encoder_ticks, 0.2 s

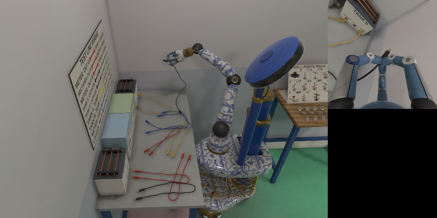R joints -55 -42 -69 74 -34 56 50, 401 -433 329, 81 -30 -50, -7 -90 44, 0, tips 0 -9 134, 3 2 132, -9 5 133. Torso joints 289. Base. Camera 423 1135 1134, 1 -78 -63, -100 1 -3
1418,1575,1263,2890,1666,2688,2612,0,0,-9,134,3,2,132,-9,5,133,289,0,0,2048

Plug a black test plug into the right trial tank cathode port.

1344,1550,1207,2895,1658,2675,2583,0,0,3,124,-9,-5,121,6,-3,120,289,0,0,2048
